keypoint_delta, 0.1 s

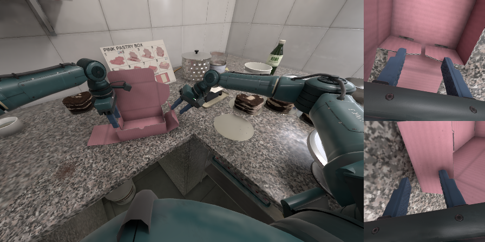R -20 346 470, -67 74 6, -73 -65 -20, 44. L -280 342 388, 1 100 0, 27 0 -96, 55. Base. Head -15 42. Camera 413, 0 67 74, 100 0 0

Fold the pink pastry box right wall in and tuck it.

R528529534477488443486467444 L499508502501499494499500502 B500500500 E499500
